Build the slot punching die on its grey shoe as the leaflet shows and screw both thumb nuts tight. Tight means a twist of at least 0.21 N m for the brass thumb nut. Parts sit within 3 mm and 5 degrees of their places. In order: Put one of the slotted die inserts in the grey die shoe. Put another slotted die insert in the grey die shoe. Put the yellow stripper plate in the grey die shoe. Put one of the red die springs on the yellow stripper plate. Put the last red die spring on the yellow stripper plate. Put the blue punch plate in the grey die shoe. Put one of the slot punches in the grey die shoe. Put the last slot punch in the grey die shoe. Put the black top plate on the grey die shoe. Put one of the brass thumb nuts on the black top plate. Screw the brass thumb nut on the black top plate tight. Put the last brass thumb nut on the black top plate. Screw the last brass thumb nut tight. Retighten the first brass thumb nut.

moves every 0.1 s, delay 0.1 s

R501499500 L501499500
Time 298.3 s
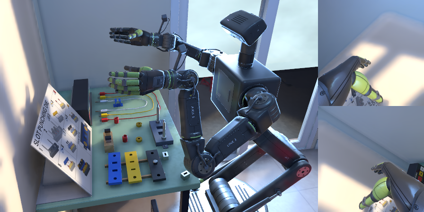C532 R455594550428483433432498573096t515488623i521606624m504606625r487607622l472604602e514630632 L468593452404494528526520594096t515512623i521394624m504394625r487393622l472396602e534671434

hold
Li501500500r500511501l500502501
L502499499i502500500m501500500r500542494l502524507
Li502500500m502500500r502563467l506554496
Lr503549448l507560468
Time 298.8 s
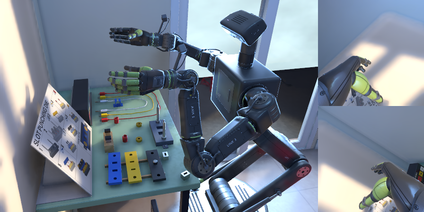C532 R455594550428483433432498573096t515488623i521606624m504606625r487607622l472604602e514630632 L468593452404494528526520594096t515512623i523395624m505394625r487425619l473412608e534671434

Ll505537455
Ll501510466
hold
R502498499 Lt500499500i500501500m500501500r500500495l500499494
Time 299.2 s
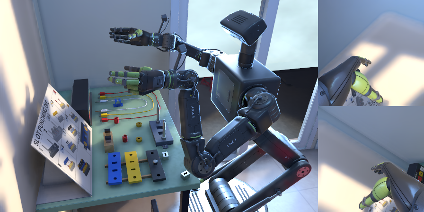C532 R455594550428483433432498573096t515488623i521606624m504606625r487607622l472604602e514630632 L468593452404494528526520594096t515512623i523394624m506394625r490460571l478462564e534671434

R505490500 L506506499490500499500t500488501i500515501m500512500
R510477501 L514516498475500497500t500488501
R516465501 L520523497466501496500t500486501i501512500m500512500e540508456
R520457501 L521524497464503496500t500487500i501511500m500512500e548503452
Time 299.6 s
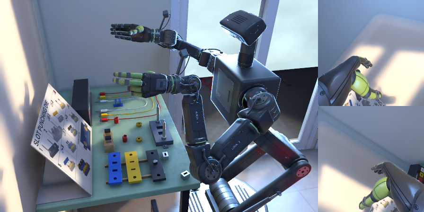C532 R457588551428483433432498573096t515488623i521606624m504606625r487607622l472604602e514628632 L471598452404504528527541587079t515501624i523409625m506405625r490460566l479461560e539673428

R519457503 L520525498463505495500t500488500i500505500m500512500e554497452
R517460503 L519525499464507495500t500494500i500505500m500505500e559489455
R515465503 L518525499464509495500t499500500i500501500
R513471503 L519524499465511495500t500492500i500506500m500504500r500499499l500499499
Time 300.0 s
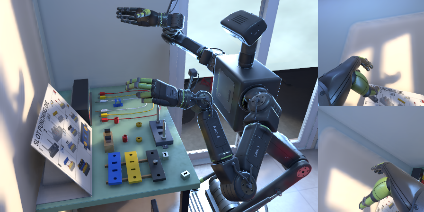C532 R465570552428483433432498573096t515488623i521606624m504606625r487607622l472604602e514619629 L479611451407527526537577551058t515489624i524417625m506416625r490460566l479461560e562672408

R508481502 L519524499466513494500t500501500i500501500m500501500r500499500l501500500
R504491502 L519525499466515494500t501489499i499506500m500506499r500500499l500500499
L516522499470515495500t500502500i500499500m500501500r500500501l500500501
L513518499477513495500
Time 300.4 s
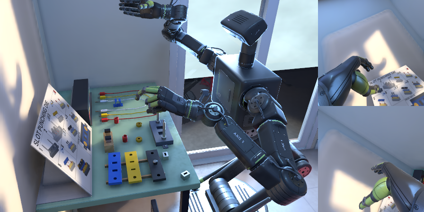C532 R468564552428483433432498573096t515488623i521606624m504606625r487607622l472604602e514615628 L487623450416548524549587500047t515483624i523421625m506420625r490460565l479461559e590656394

L511514499481511496500
L510513499483511496500
L509512498484511496500
L508511499485511497500
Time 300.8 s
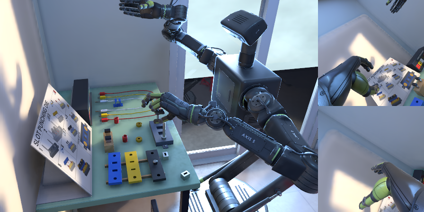C532 R468564553428483433432498573096t515488623i521606624m504606625r487607622l472604602e514615628 L492630449423560522552579467053t515487625i524419625m506419625r490460567l479461560e603641393

L508512500486511497500
L509513501486511496500
L511515500483515495500
L514519500479520494500
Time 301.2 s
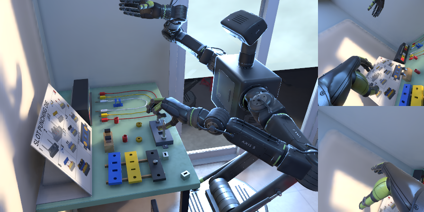C532 R468564553428483433432498573096t515488623i521606624m504606625r487607622l472604602e514615628 L496636449430569520549566443053t515487625i524419625m506419625r490460567l479461560e606639393

L516523500477523493500
L517524500476526492500
L517525499477528492500e470513500
L516526499478529491500e467512501
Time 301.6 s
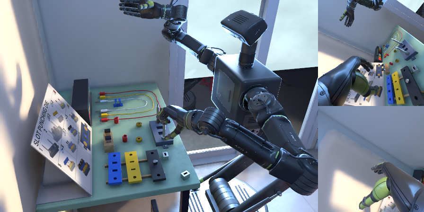C532 R468564553428483433432498573096t515488623i521606624m504606625r487607622l472604602e514615628 L504647448445582517528537411053t515487625i524419625m506419625r490460567l479461560e600643393

L516526499479529490500
L517526499480530490500
L517527499482532489500
L516527499484532488500e464505508
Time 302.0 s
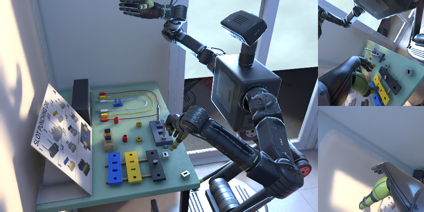C532 R468564553428483433432498573096t515488623i521606624m504606625r487607622l472604602e514615628 L512659448464593511487507401053t515487625i524419625m506419625r490460567l479461560e585648394

L516527499486532488500
L517527499487533487500
L516529499490532487500e474501509
L514531499492530488500e480494507
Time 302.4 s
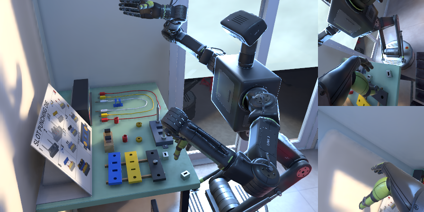C532 R467564553428483433432498573096t515488623i521606624m504606625r487607622l472604602e514615628 L519671447486599505442496419053t515487625i524419625m506419625r490460567l479461560e571651397

L511530499494523490500e487492504
L508529500497514494500e493493502
L505521501499507497500e498495500
R502498500 L503511500499503499500e500500500
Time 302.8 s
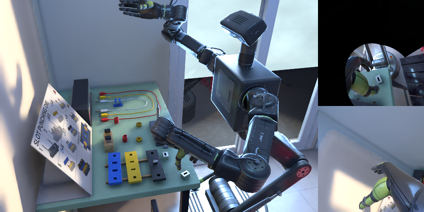C532 R467564553428483433432498573096t515488623i521606624m504606625r487607622l472604602e514615628 L524684446499600501420500440053t515487625i524419625m506419625r490460567l479461560e565648399

L502504500e499502501
Le500500500
L500500501500500500500
hold
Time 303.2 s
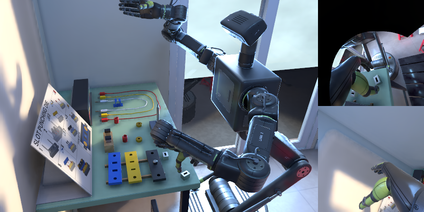C532 R467564553428483433432498573096t515488623i521606624m504606625r487607622l472604602e514615628 L524687446500600500419500441053t515487625i524419625m506419625r490460567l479461560e565648399

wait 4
R502498501 L502498500
hold
hold
R502499501
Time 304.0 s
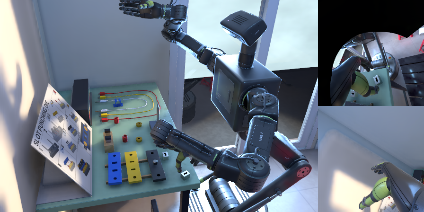C532 R468564553428483433432498573096t515488623i521606624m504606625r487607622l472604602e514615628 L524686446500600500419500441053t515487625i524419625m506419625r490460567l479461560e565648399

hold
Lt500499500i500501500m500501500
L501499504500501500500t500495500i500503500m500503500r500500499l500500499
L500500508500502500500t501481497i499509499m500509498r500500497l500500498
L499503508t501492499i500504500m500504499r500500499l500500499
L500506504t502480495i499511498m500511497r500500498l501500498
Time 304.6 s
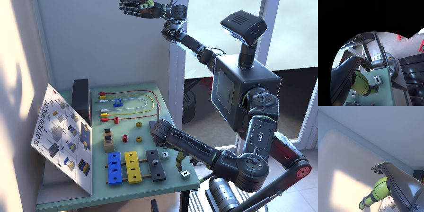C532 R468564553428483433432498573096t515488623i521606624m504606625r487607622l472604602e514615628 L524686448500600500418500442042t515480624i524423625m506423625r490460565l478461559e564648399

L501510501t500508501i500498500m500498501r500500501l501500501
L501513500t499510502
L501515500
L501515500
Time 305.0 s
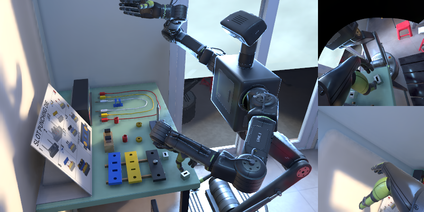C532 R468564553428483433432498573096t515488623i521606624m504606625r487607622l472604602e514615628 L524691449500600500418500442037t516478624i523425625m506426625r490460565l479461559e564650400

L501512500
L501509501
L501505501
L501502500
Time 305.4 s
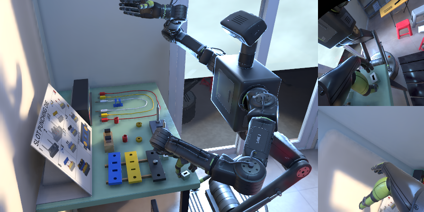C532 R468564553428483433432498573096t515488623i521606624m504606625r487607622l472604602e514615628 L524697449500600500418500442043t515482625i523424625m506424625r490460566l479461559e564652400

hold
hold
Lt500497500m500501500
L501501500t500493500i500504500m500505500
L500503500
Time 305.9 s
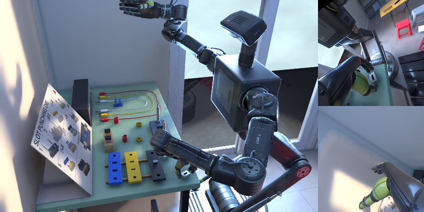C532 R468564553428483433432498573096t515488623i521606624m504606625r487607622l472604602e514615628 L524698449500600500418500442043t515482625i523424625m506424625r490460566l479461559e564653400

Lt500495500i500504500m500505500
Lt500496500i500504500m500505500
Lt500496500m500505500
Lt500498500i500503500m500505500
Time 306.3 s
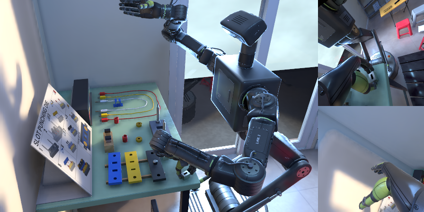C532 R468564553428483433432498573096t515488623i521606624m504606625r487607622l472604602e514615628 L523699448500600500418500442030t515475625i523429625m506431625r490460566l479461559e564653400

Lt500501500i500503501m500499500
Li500503501
Li500505500
Lt500494499i500502499m500503499
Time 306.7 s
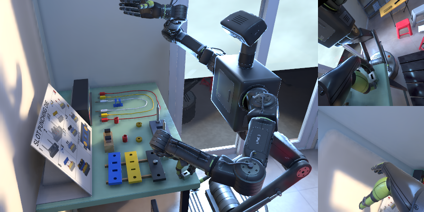C532 R468564553428483433432498573096t515488623i521606624m504606625r487607622l472604602e514615628 L524699448500600500418500442029t515475625i523432626m506431625r490460566l479461559e564653400

Lt501488497i500503498m500506498r500500498l500500498
Lt501483496i499505498m500508498r500500497
Li499507498l500500497
Lr500500497
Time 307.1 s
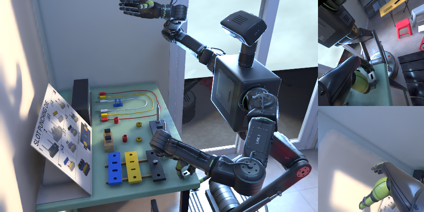C532 R468564553428483433432498573096t515488623i521606624m504606625r487607622l472604602e514615628 L523699448500600500418500442026t515473624i524432625m506432625r490460564l479461558e564653400

L501497501r500500497l501499498
L501489501r500500497l501499498
L501478502r500500497l500499498
L498467509499502501500
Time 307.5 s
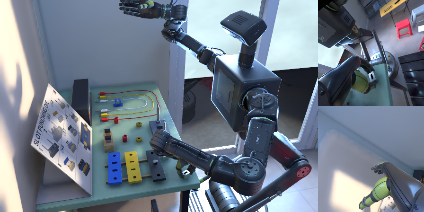C532 R468564553428483433432498573096t515488623i521606624m504606625r487607622l472604602e514615628 L523697449500600500418500442025t515473624i523433625m506432625r490460561l479460555e564652400

L494461519499504504500r500499497l500500498e484480505
R501499501 L491465533499505512500e480475508
L489471544499507519500m500508497l500499498e479478510
L488476547499508519500r499499499
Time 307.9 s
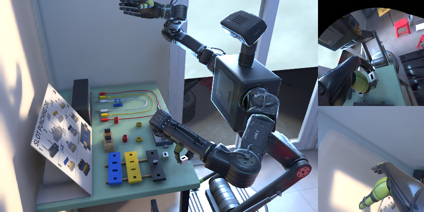C532 R468564553428483433432498573096t515488623i521606624m504606625r487607622l472604602e514615628 L520683457491600499416492447025t515473624i523433625m506432625r491459557l479460553e558645402

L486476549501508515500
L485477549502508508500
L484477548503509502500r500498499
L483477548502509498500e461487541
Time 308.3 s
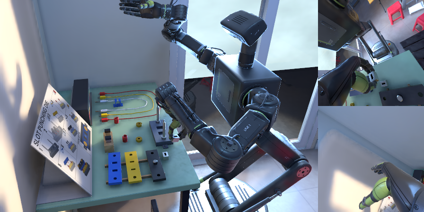C532 R468564553428483433432498573096t515488623i521606624m504606625r487607622l472604602e514615628 L513673477470596501414474457025t515473624i523433625m506433625r490458556l478458552e544639411

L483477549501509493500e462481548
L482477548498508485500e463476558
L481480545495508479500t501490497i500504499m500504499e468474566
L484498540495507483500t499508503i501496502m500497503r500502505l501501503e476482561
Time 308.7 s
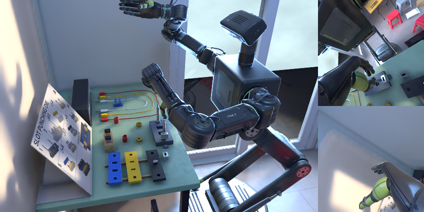C532 R468563553428483433432498573096t515488623i521606624m504606625r487607622l472604602e514615628 L505663498483598505406485468007t516461622i523439623m506440623r490457556l478458551e527632432

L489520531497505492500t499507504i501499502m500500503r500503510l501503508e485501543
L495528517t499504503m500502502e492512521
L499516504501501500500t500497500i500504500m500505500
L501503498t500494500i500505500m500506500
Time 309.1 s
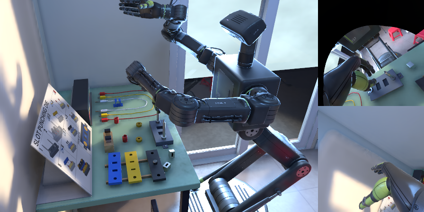C532 R467564554428483433432498573096t515488623i521606624m504606625r487607622l472604602e514615628 L500668512500600500403500476012t515466625i524437625m506440626r490460564l479461558e519630451

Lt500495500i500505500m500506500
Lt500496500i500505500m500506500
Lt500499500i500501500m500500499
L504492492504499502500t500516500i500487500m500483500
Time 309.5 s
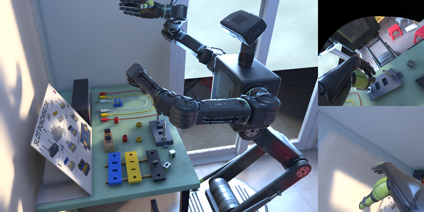C532 R468564553428483433432498573096t515488623i521606624m504606625r487607622l472604602e514615628 L500669512500600501403500477000t515460625i524443625m506447626r490460566l479461559e519630451

L507483482509496506500t500519500i500484500m500481500
L512491467517493509500m500485500
L517510454524491511500e540524420
Re500501500 L519523446528489511500e559537414
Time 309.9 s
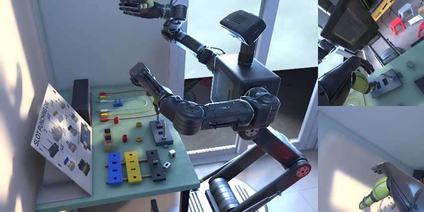C532 R468564553428483433432498573096t515488623i521606624m504606625r487607622l472604602e514615628 L503665505491599514404496471032t515476625i524429625m506430625r490460566l479461559e525631437

L520526445530489511500e573543423
L518530451529490509500e577540441
R501499501 L515535458525492507500e572532459
L511535471517495505500e551522478
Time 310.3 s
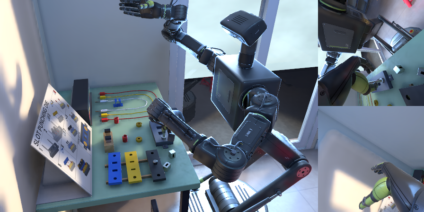C532 R468564553428483433432498573096t515488623i521606624m504606625r487607622l472604602e514615628 L510676484471581550411496455036t515479624i524428625m506427625r490460566l479461559e555648404

L506532486508498502500e526513491
L502524496503499500500e510510498
L500512500e502504500
L500504500e500501500
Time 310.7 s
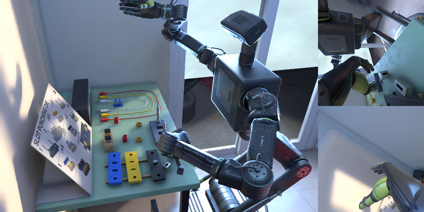C532 R468564553428483433432498573096t515488623i521606624m504606625r487607622l472604602e514615628 L512689477464571561414500450036t515479624i524428625m506427625r490460566l479461559e569655399

hold
hold
hold
hold
L501505501500501501500
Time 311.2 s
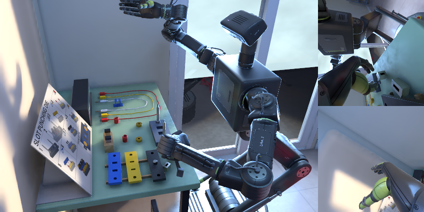C532 R468563553428483433432498573096t515488623i521606624m504606625r487607622l472604602e514615627 L512691476464571561414500450036t515479624i524428625m506427625r490460566l479461559e569655399

L502511502499501501500
L502513501
L501512501
L501509500
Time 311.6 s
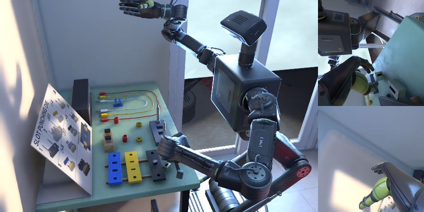C532 R468564553428483433432498573096t515488623i521606624m504606625r487607622l472604602e514615627 L513695477465571561413499450036t515479624i524428625m506427625r490460566l479461559e569657399

L501505500
L500503500
hold
L501500500
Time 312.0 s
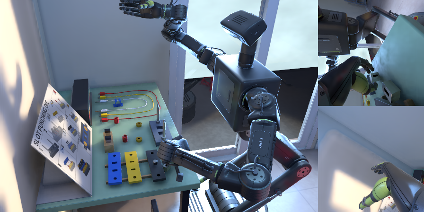C532 R468563553428483433432498573096t515488623i521606624m504606625r487607622l472604602e514615627 L512698477464571561413499450036t515479624i524428625m506427625r490460566l479461559e569658399

hold
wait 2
L501501500t500494500i500505500m500505500
L500502500500501500500
Lt500494500i500505500m500505500
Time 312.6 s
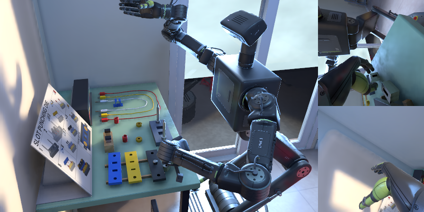C532 R468564553428483433432498573096t515488623i521606624m504606625r487607622l472604602e514615627 L512698477465571561413499450033t515477625i524429625m506429625r490460566l479461559e569658399

L501500501t500495500i500505500m500505500
Lt500496500i500505500m500505500
Lt500501500i500506500m500505500
Lt500501500i500501500m500505500
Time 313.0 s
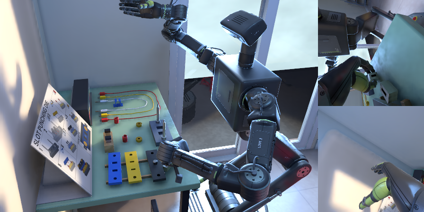C532 R468564553428483433432498573096t515488623i521606624m504606625r487607622l472604602e514615627 L512699477465571561413499451020t515471625i524436626m506435625r490460566l479461559e569659400

Lt501493498i499502499m500501499
Lt501486496i499503498m500502498r500500498l500499498
Lt502482495i499507498m500504498r500500497l501500497
Lt501485496i499508498m500506498r500500497l501500497
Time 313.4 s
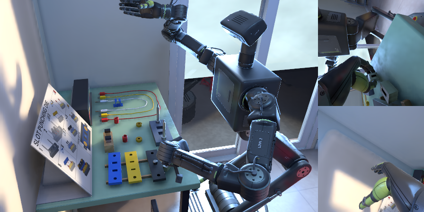C532 R468564553428483433432498573096t515488623i521606624m504606625r487607622l472604602e514615627 L512699477465571561413499451018t515470624i524437625m506437625r490460565l479461559e569659400

Lt501487497r500500497l501500497
Lm499507497r500500497
Lt501487496r500500497l500500498
L501498500r500500497l500500498
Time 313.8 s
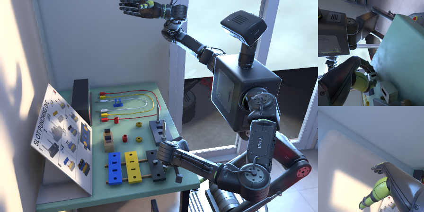C532 R468564553428483433432498573096t515488623i521606624m504606625r487607622l472604602e514615627 L512699477465571561413499451017t515469624i524437626m506437625r490460561l480461555e569659400

L500494500498500499500
L500490500495500498500t501486496m500506498r500499498l500499498
L500490501488500494500
L500491502481500490500
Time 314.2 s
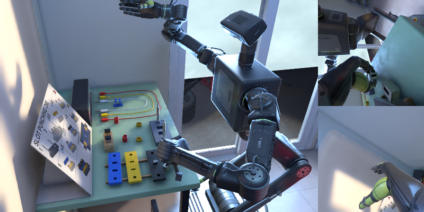C532 R468564553428483433432498573096t515488623i521606624m504606625r487607622l472604602e514615627 L512697477466574559413499451017t515469624i524437626m506437625r490460558l479461553e568658400

L499493502477500487500r499499499l500499499e466484514
L498494502476500486500
L498495502476499487500
L499497502475499487500r500499499l500499499
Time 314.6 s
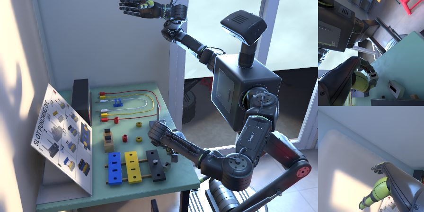C532 R468563553428483433432498573096t515488623i521606624m504606625r487607622l472604602e514615628 L512695476482593533413500451017t515469624i524437626m506437625r490458557l478459551e554652405

L499497502475500487500
L499498503475500487500e466487530
L499499503475500487500
L499499503476500487500e471486533
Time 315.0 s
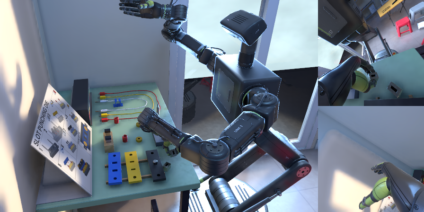C532 R468564553428483433432498573096t515488623i521606624m504606625r487607622l472604602e514615628 L512695476502600496413499451017t515469624i524437626m506437625r490458556l478458551e539647416

L499499502478500488500e474479533
L499499501480500489500e478478532
Re501498501 L500500501483500491500e483482529
L500501501487500494500e486487526
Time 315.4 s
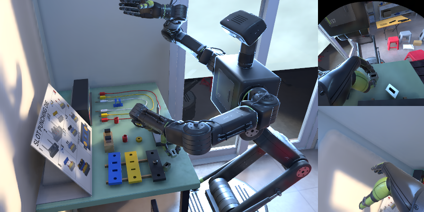C532 R468563553428483433432498573096t515488623i521606624m504606625r487607622l472604602e514614628 L512695475520591464413500451017t515469624i524437626m506437625r490458556l478458550e528639430

L500500500491500496500
L500499500494500497500e495495512
hold
L501499499499500500500
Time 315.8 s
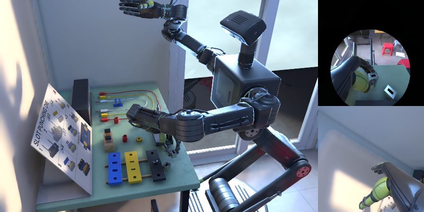C532 R468564553428483433432498573096t515488623i521606624m504606625r487607622l472604602e514615628 L512695475527582450413499450017t515469624i524437626m506437625r490458556l478458550e524635439

hold
hold
hold
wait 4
L502503499
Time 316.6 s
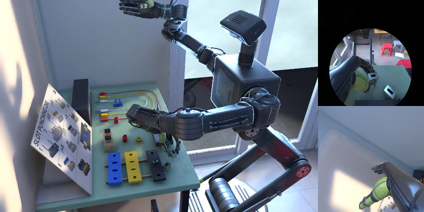C532 R468564553428483433432498573096t515488623i521606624m504606625r487607622l472604602e514615628 L512695475527582449413499450017t515469624i524437626m506437625r490458556l478458550e523635439

L502507499
L501508499
L501506499
L501504500
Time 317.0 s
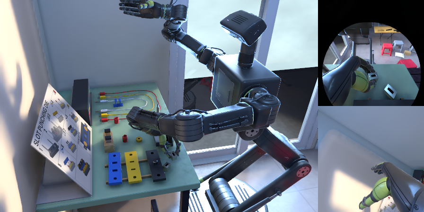C532 R468564553428483433432498573096t515488623i521606624m504606625r487607622l472604602e514615628 L512698475528582449413499450017t515469624i524437626m506437625r490458556l478458550e523637439

hold
hold
L501499499
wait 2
Lt501490497i499506498m500505498
Lt500497499i500502499m500502499
